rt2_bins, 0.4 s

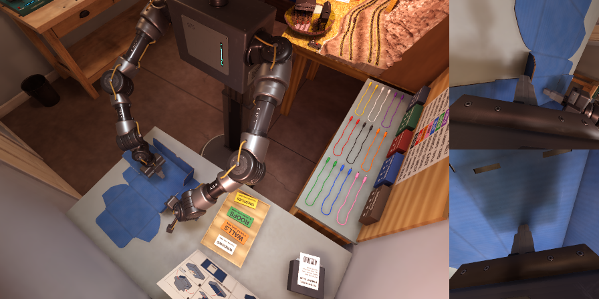R 533 -10 17, -1 27 -96, -100 -4 0, 0. L 616 158 58, 9 -57 -82, -1 -82 57, 0. Base. Camera 662 537 1088, -36 -32 -88, -63 78 -3

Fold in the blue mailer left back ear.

0 128 128 128 128 128 128 255 127 88 129 155 109 125 255 128 128 128
